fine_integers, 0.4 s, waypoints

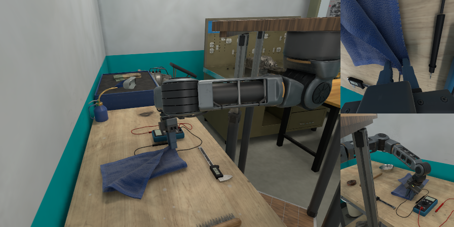R 399 -436 28, 25 32 -91, -57 -71 -41, 23. Camera 1051 -25 530, -77 -49 -41, -53 85 -3
39922,-43590,2788,-25818,9041,-1904,2281

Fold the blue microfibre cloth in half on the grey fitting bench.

40108,-44199,4190,-25864,8992,-1903,3203
